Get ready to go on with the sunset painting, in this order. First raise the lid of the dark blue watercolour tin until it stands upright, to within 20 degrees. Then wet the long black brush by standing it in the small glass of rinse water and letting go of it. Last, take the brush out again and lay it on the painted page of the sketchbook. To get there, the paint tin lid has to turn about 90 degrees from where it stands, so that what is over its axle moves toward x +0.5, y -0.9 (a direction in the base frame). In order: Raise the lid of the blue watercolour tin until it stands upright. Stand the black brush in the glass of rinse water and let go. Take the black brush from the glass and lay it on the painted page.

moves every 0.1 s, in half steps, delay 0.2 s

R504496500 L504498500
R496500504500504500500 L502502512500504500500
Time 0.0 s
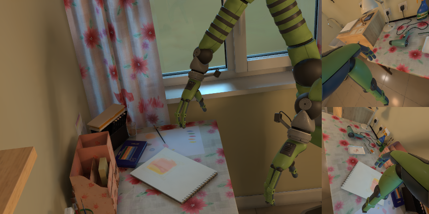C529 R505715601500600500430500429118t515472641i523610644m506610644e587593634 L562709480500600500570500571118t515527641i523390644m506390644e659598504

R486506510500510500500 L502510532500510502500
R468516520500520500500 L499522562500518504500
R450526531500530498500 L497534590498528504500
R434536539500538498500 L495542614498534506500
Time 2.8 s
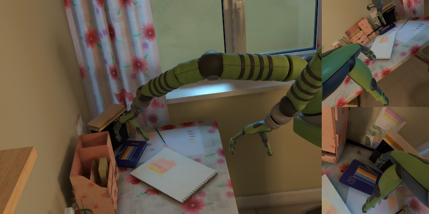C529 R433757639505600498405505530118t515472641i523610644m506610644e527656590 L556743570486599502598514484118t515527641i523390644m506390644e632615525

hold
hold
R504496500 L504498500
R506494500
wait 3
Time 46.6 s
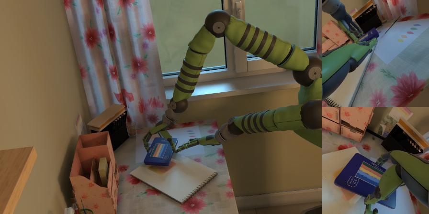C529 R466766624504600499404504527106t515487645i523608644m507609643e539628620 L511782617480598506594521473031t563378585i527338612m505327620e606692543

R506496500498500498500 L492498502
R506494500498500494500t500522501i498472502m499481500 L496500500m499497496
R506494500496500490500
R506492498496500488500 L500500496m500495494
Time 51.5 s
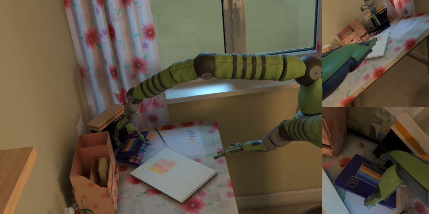C529 R430766642523597494406524526106t514486644i523606644m506607644e522666609 L555762568479598506594522474031t563378585i527338612m504326618e620661478

R500530500 L571456399
R502528500 L561462413
R502518502500500502500 L547472435
R502508502 L533480454
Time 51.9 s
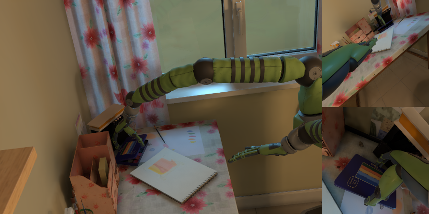C529 R429771642522597494406523526106t514486644i523607644m506607644e522671610 L567755551479598506594522474031t563378585i527338612m504326618e634652464

L522488474
hold
R504502500
hold
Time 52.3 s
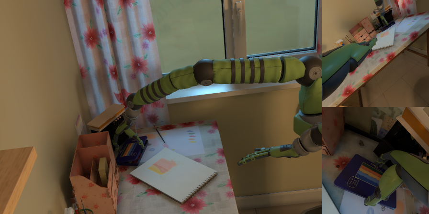C529 R429773642521598494406522526106t514485644i523606644m506607644e522671611 L572752543480598506594521473031t563378585i527338612m504326618e640649459

hold
R502496500500500502500
hold
hold
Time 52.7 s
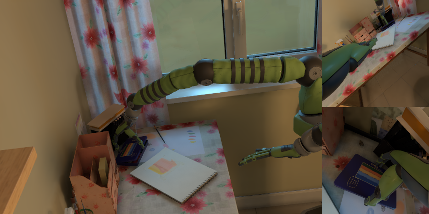C529 R429773642521598494406521526106t514485644i523606644m506607644e522671610 L572752543480598506594521474031t563378585i527338612m504326618e640649459

hold
R502496500500500502500
hold
Rt501509501i499487502m500491501
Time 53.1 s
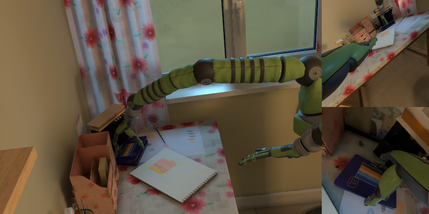C529 R428773642519598494406520526106t514486644i523606644m506607644e522670610 L572752543480598506594521474031t563378585i527338612m504326618e640649459

R504496500500500500500 L502498500
Ri499488502
Rt500504501i500494501m500496500
Rt499500500i501500500m500501500
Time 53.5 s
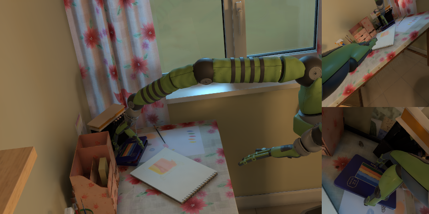C529 R428773642519598494406520526107t515485644i523607644m506607644e522670610 L572751543480598506594521474031t563378585i527338612m504326618e640649459

Rt499499500i500501500
Rt499499500i500502500m500502500
Ri500502500m500502500
Rt500500501
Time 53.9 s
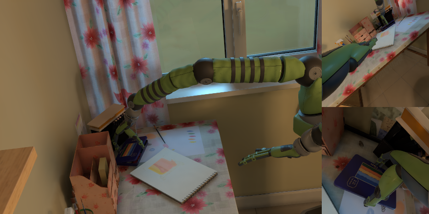C529 R428773642519598494406520526111t514483644i523609644m506609644e522670610 L572751543480598506594521474031t563378585i527338612m504326618e640648459

Rt501492498
Rt501491498
hold
Rt500496499
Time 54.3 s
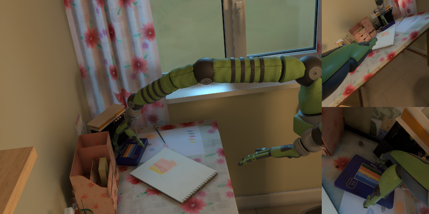C529 R428773642519598494406520526118t515477642i523610644m506610644e522670610 L572751543480598506594521474031t563378585i527338612m504326618e640648459

hold
hold
hold
Ri500501500
R504498500500500498500
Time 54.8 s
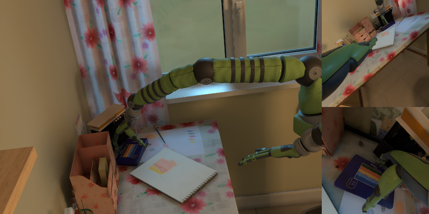C529 R428773642519598494406520526118t515473641i523610644m506610644e522670610 L572751543480598506594521474031t563378585i527338612m504326618e640648459

R504500500500500496500
R504498500500500500500
R504494500502500508500
R504488498506500520500
R506484498508500532500
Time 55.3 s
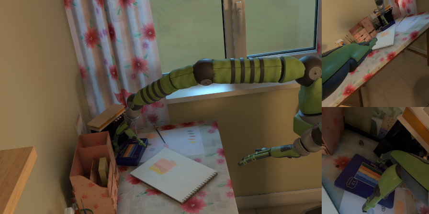C529 R429773642520598494406521526118t515473641i523611644m506610644e522670610 L572752543480598506594521474031t563378585i527338612m504326618e640649459

R508484498510500536500
R510486500510500534500
R512492500510500530500
R512492500508500528500
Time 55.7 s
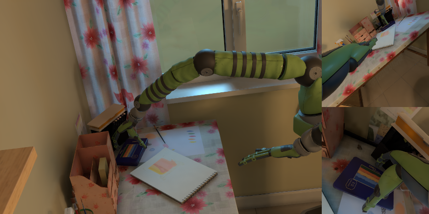C529 R428771643500600500404500526118t515473641i523611644m506610644e524658612 L572751543480598506594521473031t563378585i527338612m504326618e640648459

R512490498508500526500
R510482498508500528500
R508478494508500530500e529488602
R510476494508500534500e525496584
